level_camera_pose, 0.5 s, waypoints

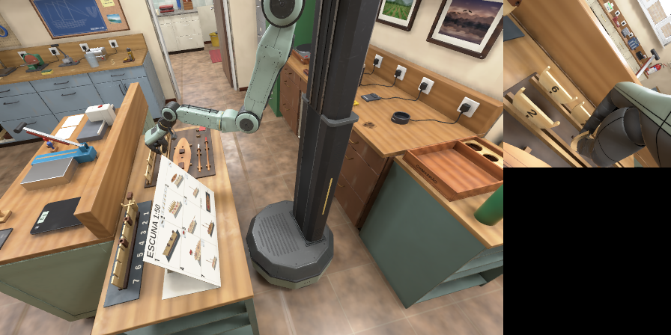R -506 697 900, -5 97 26, -98 0 -20, 0, tips 19 47 148, 23 65 150, 8 53 78, -13 50 70. Base. Camera 796, -5 68 73, 100 7 0
R373674475495597526402500480000t500500500i500500500m500500500r500500500 B500500500

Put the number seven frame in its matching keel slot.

R373667475495597526402500480000t502513495i502486495m500501498r500501498
